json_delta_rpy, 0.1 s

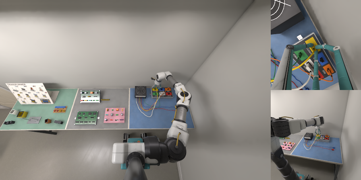R 711 -274 84, 12 0 -99, 50 -87 6, 14, tips 0 -19 199, 3 2 195, -15 10 200. Base. Camera 43 -9 1200, 49 0 -87, -1 -100 0

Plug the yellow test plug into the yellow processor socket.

{"arm": {"position": {"x": 0.6, "y": 0.0, "z": 0.2}, "grip": 0.09, "thumb": {"thumb_x": 0.0, "thumb_y": -1.3, "thumb_z": -0.3}, "index": {"index_x": 0.9, "index_y": 1.0, "index_z": 0.0}, "middle": {"middle_x": -1.6, "middle_y": 1.0, "middle_z": -0.4}}}
